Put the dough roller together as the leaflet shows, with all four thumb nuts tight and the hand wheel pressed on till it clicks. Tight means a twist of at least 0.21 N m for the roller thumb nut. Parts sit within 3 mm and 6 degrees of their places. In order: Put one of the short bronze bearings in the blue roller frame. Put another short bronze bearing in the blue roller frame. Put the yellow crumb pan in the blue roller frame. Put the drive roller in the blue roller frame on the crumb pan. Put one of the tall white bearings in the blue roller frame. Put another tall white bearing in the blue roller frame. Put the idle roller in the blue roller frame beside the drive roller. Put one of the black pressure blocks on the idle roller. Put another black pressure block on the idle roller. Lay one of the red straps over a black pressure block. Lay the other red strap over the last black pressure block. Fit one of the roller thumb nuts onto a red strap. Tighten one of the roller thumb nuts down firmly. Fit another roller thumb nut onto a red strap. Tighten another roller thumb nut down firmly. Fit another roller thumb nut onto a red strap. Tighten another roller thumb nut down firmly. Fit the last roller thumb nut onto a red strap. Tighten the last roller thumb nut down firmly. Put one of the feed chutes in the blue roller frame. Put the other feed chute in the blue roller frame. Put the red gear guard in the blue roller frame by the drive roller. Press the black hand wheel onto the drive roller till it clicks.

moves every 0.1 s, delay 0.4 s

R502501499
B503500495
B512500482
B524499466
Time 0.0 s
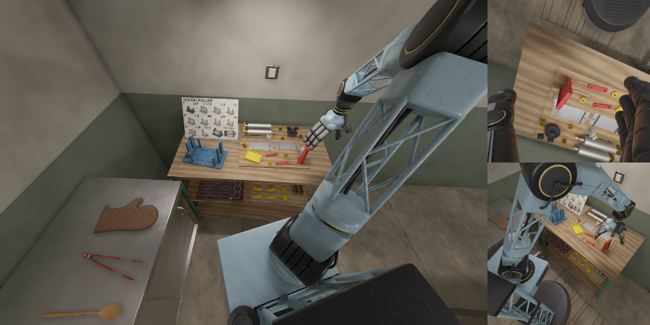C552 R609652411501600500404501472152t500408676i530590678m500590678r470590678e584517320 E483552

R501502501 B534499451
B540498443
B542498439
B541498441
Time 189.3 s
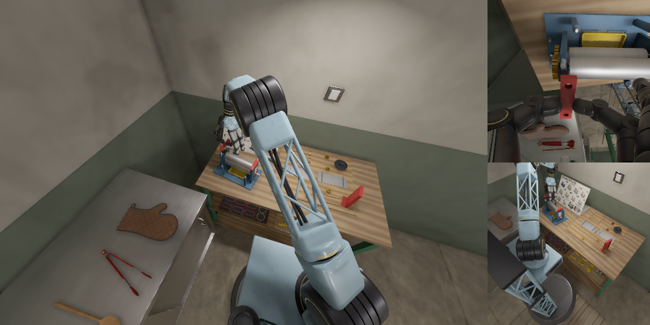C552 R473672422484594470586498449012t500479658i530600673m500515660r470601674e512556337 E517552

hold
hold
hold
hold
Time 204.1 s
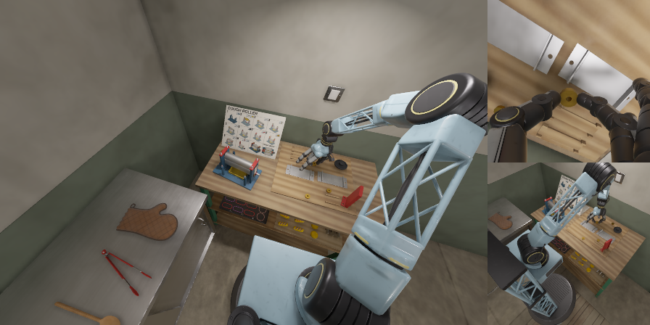C552 R611701411501600500403501476022t500476676i530600674m500522678r470599674e617551328 E517552

R440478494499465500500
R440478494500465500500
R439479493500464501500
R439478493499463501500
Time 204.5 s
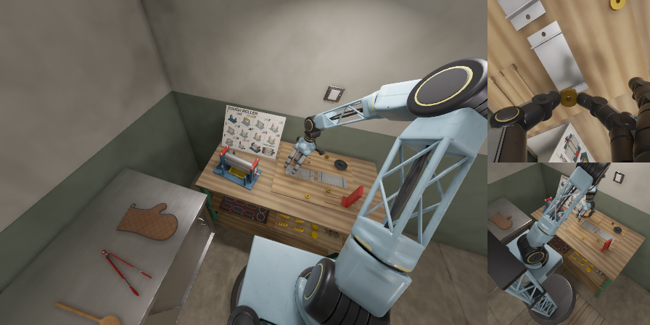C552 R584691408501600500429501430022t500476676i530596676m500522678r470595676e611543325 E517552

R440479493499462501500
R441481494500459501500
R447484494500461501500
R453488495500469500500
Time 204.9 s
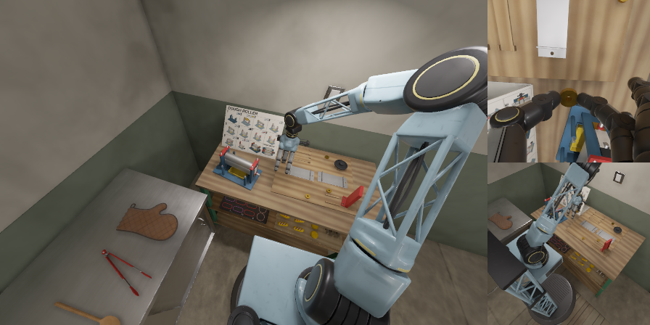C552 R558681406502600501475501403022t500476676i530595676m500522678r470595676e604539325 E517552

R464496496500479500500
R477505497500488501500
R490509498500495501500
R498507499
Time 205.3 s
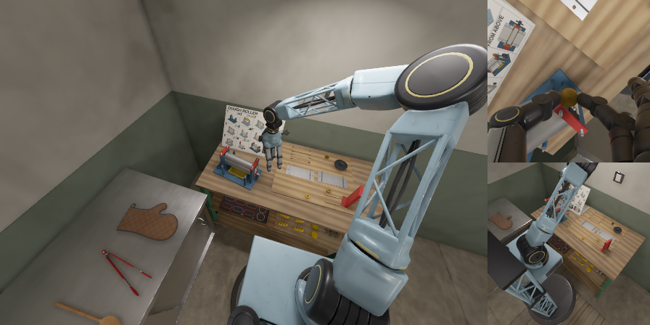C552 R532672403501600501533501406022t500476676i530595676m500522678r470595676e599540328 E517552

R500504499
hold
R502501500
hold
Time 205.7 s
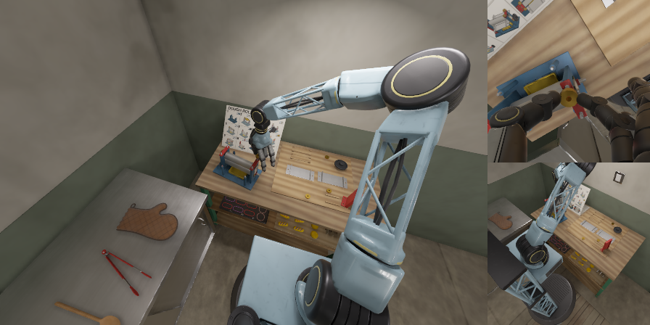C552 R521673402501600501553500415022t500476676i530595676m500522678r470595676e595542332 E517552

hold
R502501500
R502503501499500500500
R502505502499500499500
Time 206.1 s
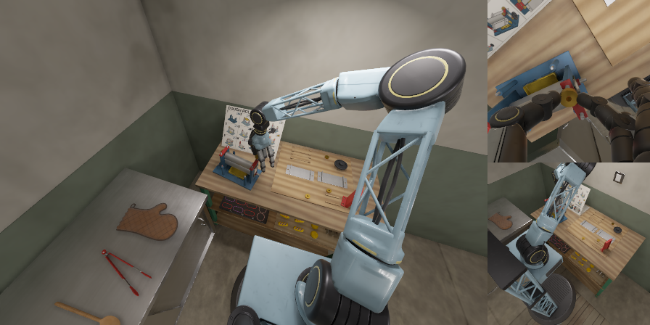C552 R520674402501600501553500415022t500476676i530595676m500522678r470595676e595543332 E517552

R501506502
R501506501
R502506500
R502506499
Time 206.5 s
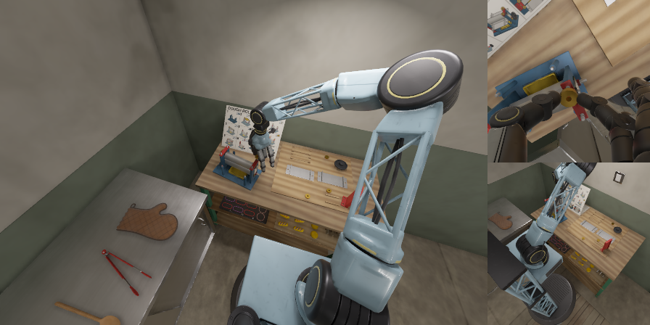C552 R521675403501600500553500415022t500476676i530595676m500522678r470595676e595543333 E517552

R501506499500500501500
R501505499
R501504500
hold
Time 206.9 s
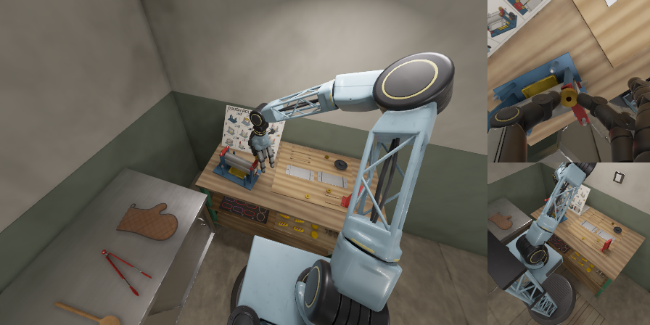C552 R521677403502600500553499415022t500476676i530595676m500522678r470595676e594545335 E517552

hold
R501502499500504501500
R501503497501513501500
R500504496501525500500
R500504496500536500500e474496505
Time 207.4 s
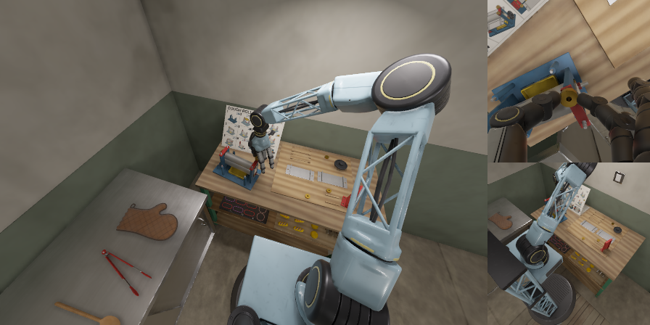C552 R521679403501600500553499415022t500476676i530595676m500522678r470595676e595546336 E517552

R500504497500544500500t500510497i500499500m500487496
R500504498500548500500
R500503498500549500500
R500503498500549501500
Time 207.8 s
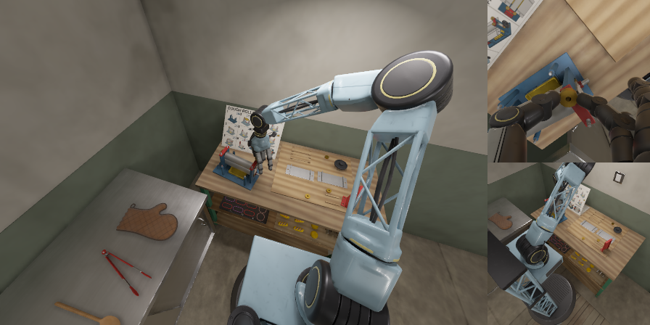C552 R521679403501600501541501409022t500476676i530595676m500521678r470595676e592544334 E517552

R500503499500550501500
R500503499499550500500
R500503499499549500500
R501503499500549501500
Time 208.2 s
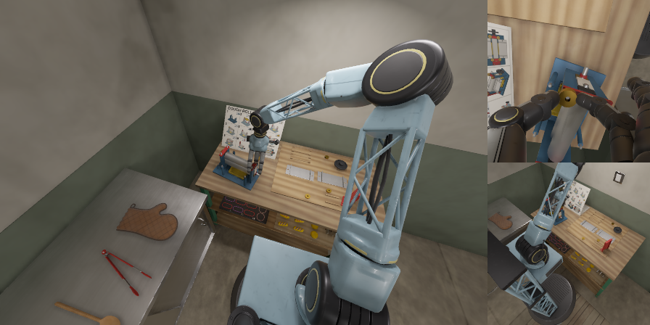C552 R521679403501600501468501405022t500475676i530594677m500520677r470595676e584538332 E517552

R501503498500550501500
R501503499500550500500
R501503499500550500500
R501503498500551500500
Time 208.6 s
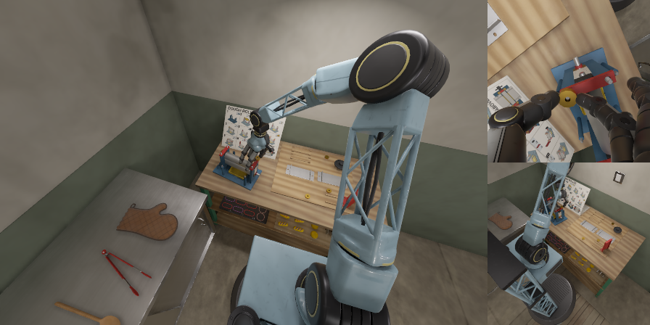C552 R521679403501600500413501451022t500475676i530594677m500520677r470595676e574534329 E517552

R502503498500551501500
R502503498500551501500
R502503498500552500500
R502503498499552500500
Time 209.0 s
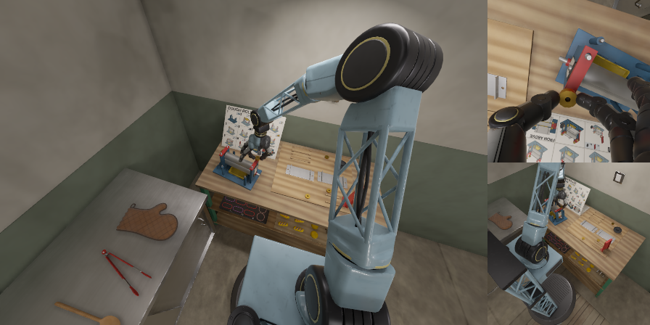C552 R521679403500600500403500522022t500475676i530594677m500521677r470595676e564531327 E517552

R501503498500552500500
R502503498500552500500
R502503498500552500500
R502503498500551500500
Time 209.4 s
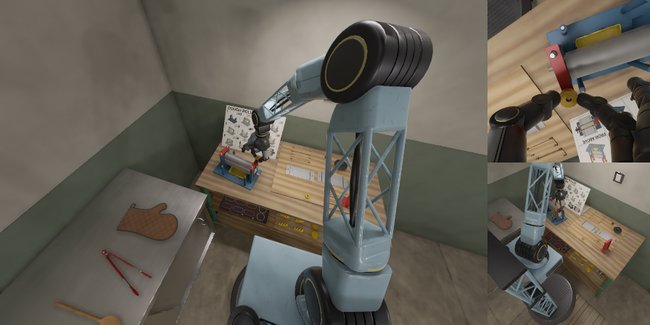C552 R521679403500600501445499584022t500476676i530594677m500522678r470595676e555528324 E517552

R502503498500550500500
R502503498500549500500
R502503498500549500500
R502503497500550500500
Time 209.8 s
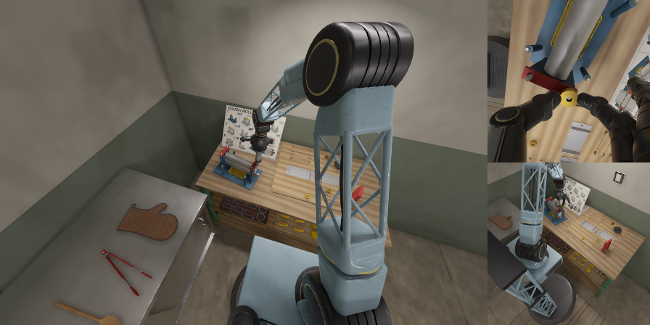C552 R521679403500600501519499598022t500476676i530594677m500522678r470595676e546527322 E517552

R502503497500550500500
R501503497500549500500
R501502497500549500500
R501502497500550501500
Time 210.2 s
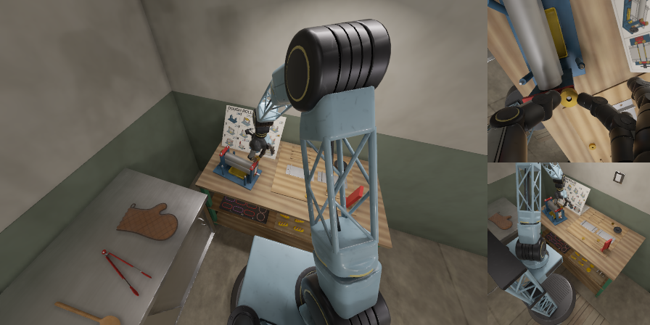C552 R521679403500600502580499560022t500476676i530594677m500522678r470595676e536528319 E517552

R501503497500550501500
R501503497500549500500
R501502498500549500500
R500502498500550500500
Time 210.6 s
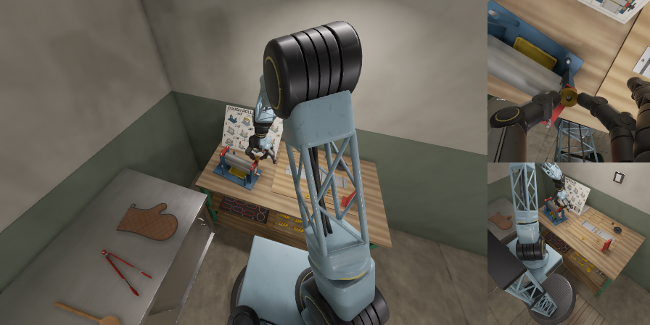C552 R521679403501600502600499500022t500476676i530594677m500522678r470595676e526529317 E517552

R500502498499549500500
R500502498500543500500
R500502498500535500500
R500502498500520500500
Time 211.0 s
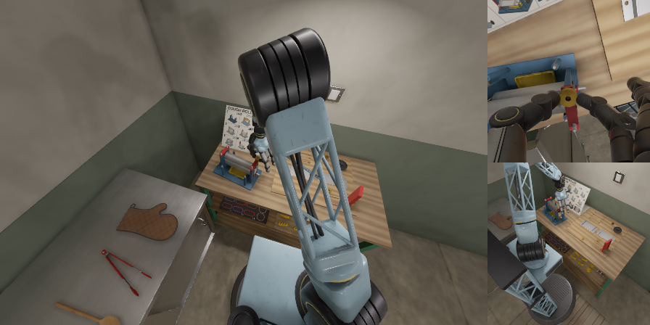C552 R521679403501600502574501433022t500475676i530594676m500521678r470595676e517531315 E517552

R501502498500507500500
R501502498
Rm500489496
R501500499500500500500
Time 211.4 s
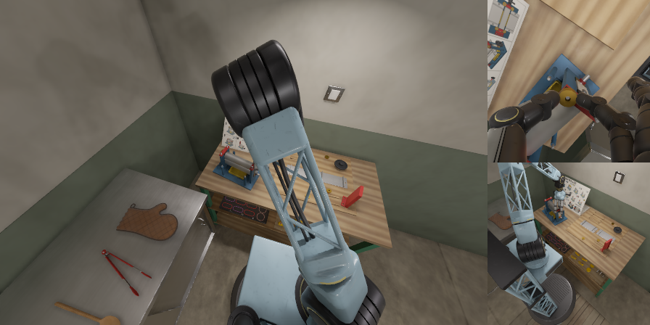C552 R521679403501600501511501401022t500475676i530594677m500520678r470595676e507535313 E517552

hold
hold
hold
hold
hold
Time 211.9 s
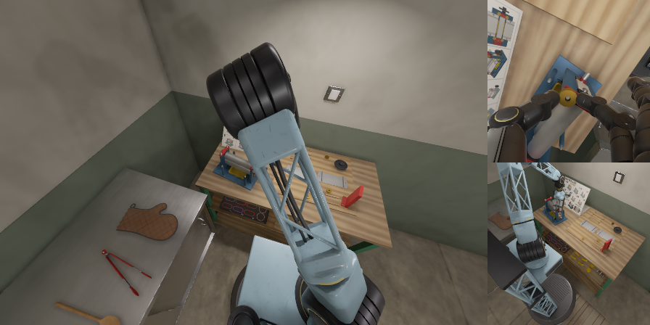C552 R521679403501600501505501400023t500475676i530594677m500521678r470595676e506535313 E517552

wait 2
Rt500510497
R501501499500499500500t500505499m500495499
R501502498499497500500t500499500m500500501
R501503498499492501500m500501500
R501503498499486501500
R501502499500474500500t500500499m500501499
R501501499500460500500t500499500m500502500
R502500499500452500500t500496499m500505500
R503500499500451500500m500504500
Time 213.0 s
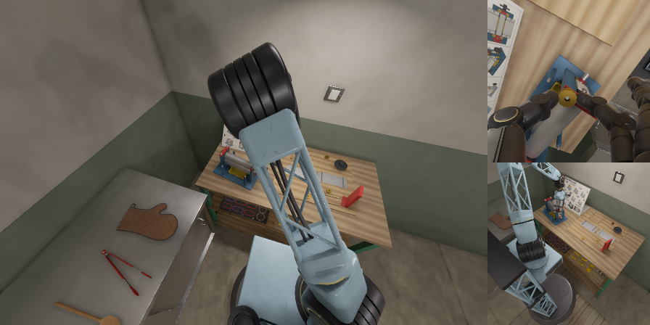C552 R521679403501600501510501401025t500473677i530594677m500521678r470595676e507535314 E517552

R502500500500451500500t500498500i500504498m500503500r500504498
R502501500500451500500i500516492m500502500r500515492
R502501500500451500500t500501500i500520489r500520488
R502500500500451500500i500519488r500519488
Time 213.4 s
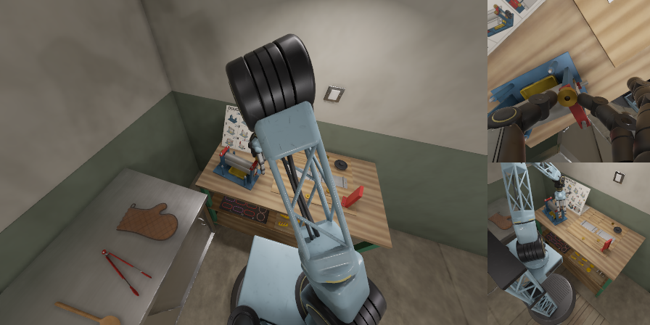C552 R521680402501600501560500420030t500471676i530594676m500524678r470595676e515532315 E517552

R502500500499451500500i500514490r500515489
R502501500499451500500i500510492
R502501500499451501500i500506494r500506495
R502500500500451501500i500503497
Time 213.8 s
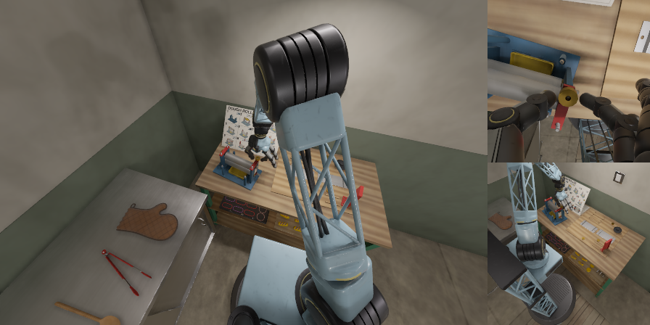C552 R521680402501600501596499472035t500469676i530604672m500527678r470604671e525529317 E517552

R502501500500451500500i500505496
R501501500500451500500i500503497r500501499
R501501501499450500500i500503497
R502501501499451500500
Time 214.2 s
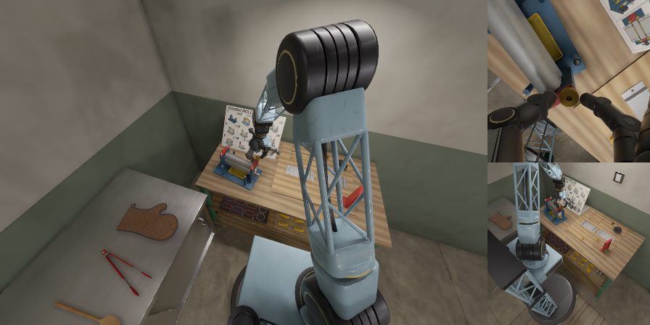C552 R521680403501600501585499553035t500469676i530621660m500527678r470622659e535528319 E517552

R501501500500451501500
R500501500500451501500
R501500500499451500500
R501501500499451500500
